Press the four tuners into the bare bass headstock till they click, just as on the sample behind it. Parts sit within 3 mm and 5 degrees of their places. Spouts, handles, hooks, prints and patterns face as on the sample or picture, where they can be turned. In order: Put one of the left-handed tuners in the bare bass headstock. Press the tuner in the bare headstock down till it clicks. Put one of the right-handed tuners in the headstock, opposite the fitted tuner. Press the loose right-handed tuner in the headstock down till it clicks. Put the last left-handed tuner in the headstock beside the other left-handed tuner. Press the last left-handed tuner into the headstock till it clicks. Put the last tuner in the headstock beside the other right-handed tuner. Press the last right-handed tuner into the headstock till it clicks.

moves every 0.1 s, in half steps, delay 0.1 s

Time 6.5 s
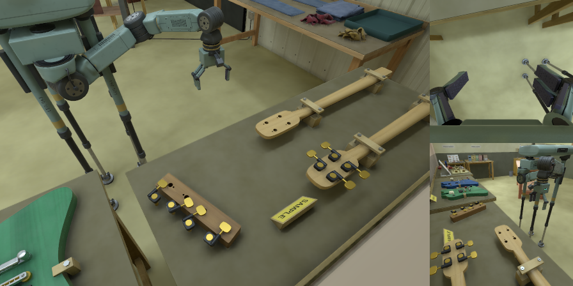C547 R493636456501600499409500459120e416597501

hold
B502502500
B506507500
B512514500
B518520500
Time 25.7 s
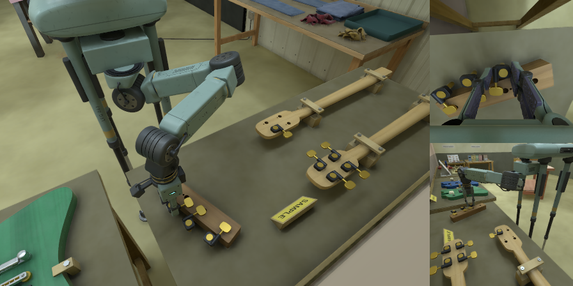C547 R465653328496600500450498587036e505596410

hold
hold
hold
hold
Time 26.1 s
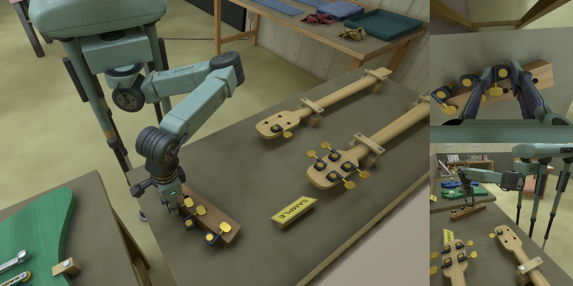C547 R465653328496600500450498587036e505596410

hold
R500488500
R500466500500498500500
R499444502500492500500
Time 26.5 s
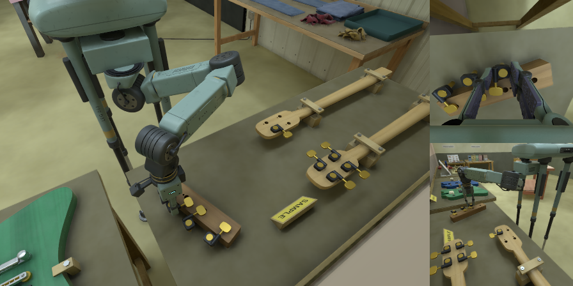C547 R465650328496600500450498586035e505594410

R501430503500484500500
R515428513495478496500e496480526
R534430534484470491500e504498560
R556446557476464484500e505500604
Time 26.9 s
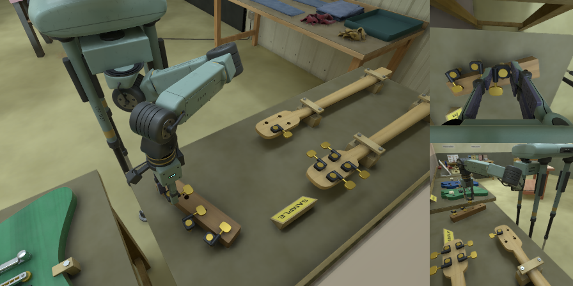C547 R468636332499600494437504577035e504590417

R575464574472460481500
R585476583474456482500
R586482586478452483500
R584484587485452489500
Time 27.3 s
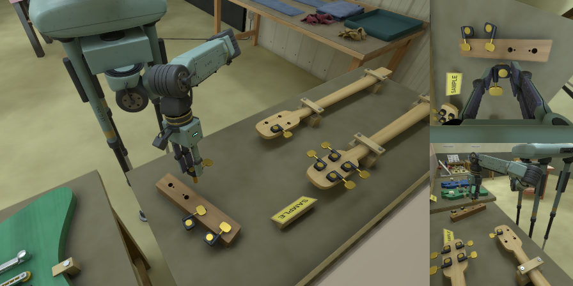C547 R485629348517596478418526551035e502590446

R584484587491452495500
R584486587496450501500
R587488590497448501500
R584490587497450501500
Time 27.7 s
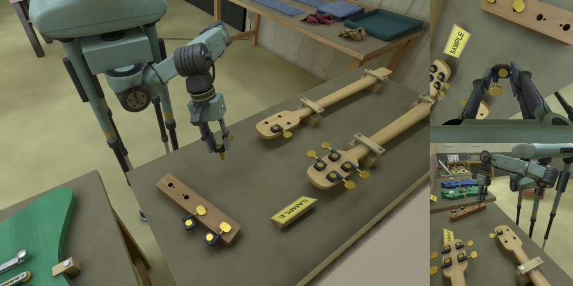C547 R503626367526595481406529516035e494593466

R583494589497452501500
R583496589497452503500e462502555
R584498587498454506500e460490546
R585500589502454513500
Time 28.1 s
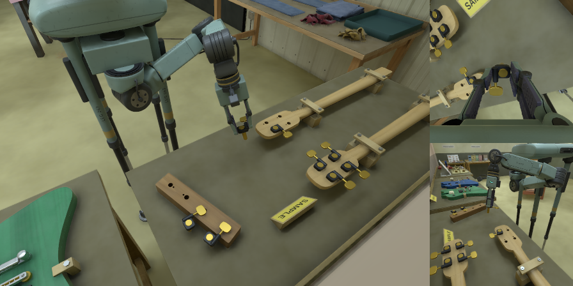C547 R521625387528595488405526481035e486593478

R581502588504458520500
R580504586506460529500
R577504583506464535500
R563510568505470531500
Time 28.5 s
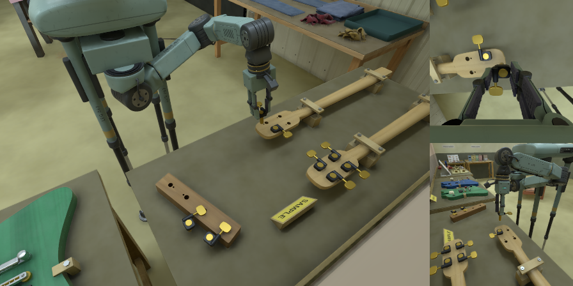C547 R538626405510599497411507454035e485593479

R539526542504480520500
R521532521503488511500
R506526506
R501516498
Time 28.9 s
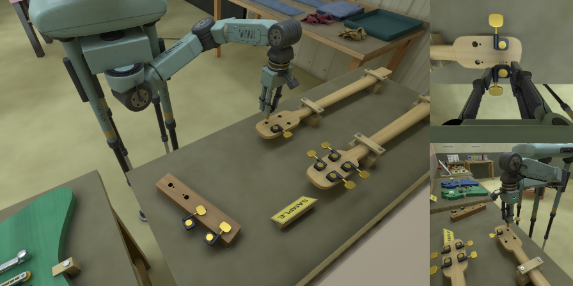C547 R544632412499600499416499445035e488595477

R499510497
hold
R500502500
hold
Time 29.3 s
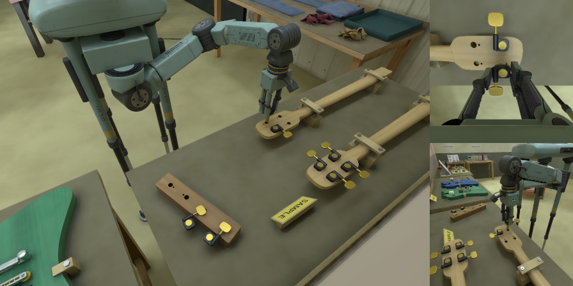C547 R544633411500600499416499446035e488596477

hold
R500500500
hold
R500502500
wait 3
R500502500
R499504502501500498500
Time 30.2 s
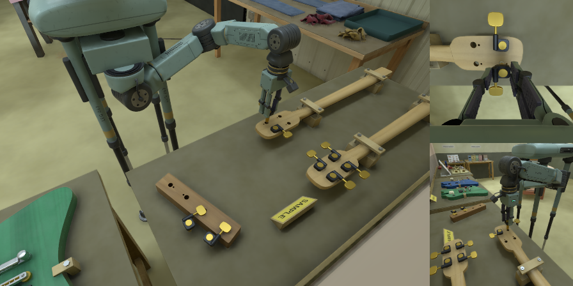C547 R544634411500600499416499446035e488596478

R499508502
R500510500
R500510500
R500510500
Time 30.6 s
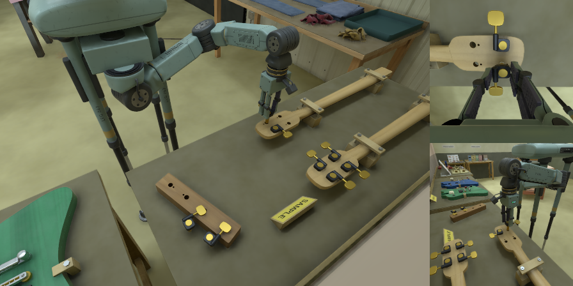C547 R544635411501600500416500446035e488597478

R500510500
R500510500
R500506500
hold
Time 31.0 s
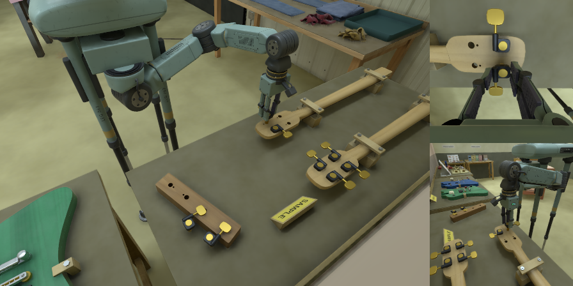C547 R544638412500600500416500446035e488598479

hold
R500510500
R500520500
R500526500
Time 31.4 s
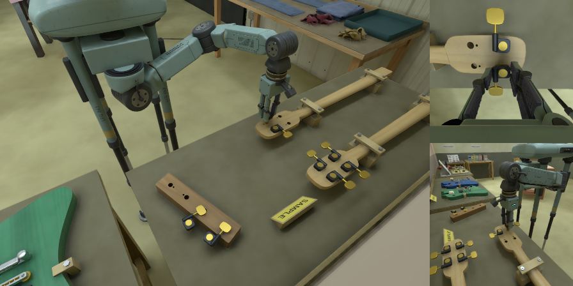C547 R544640412500600500416500446035e488599479

R500526500
R500520500
R500512500502500501511
R500504500
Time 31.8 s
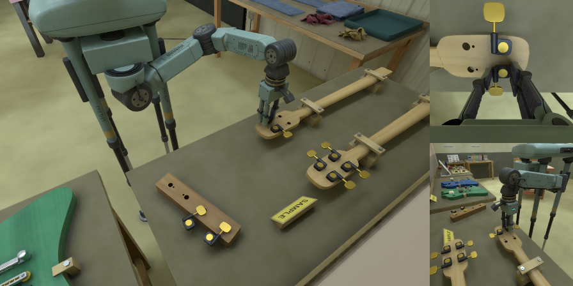C547 R544644412500600500416500446036e488601480

hold
hold
R500498500
R500486500
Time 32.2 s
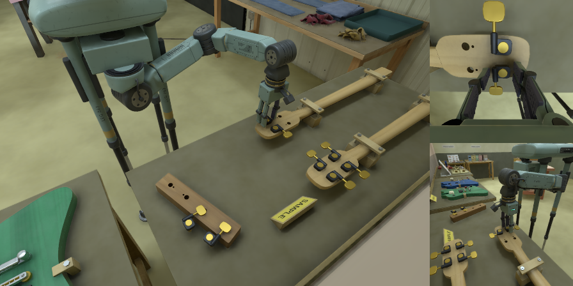C547 R544644412500600501416501446047e488601479

R500476500500500500460
R498482499500500500460
R496496499500500500460
R498502499500500500460
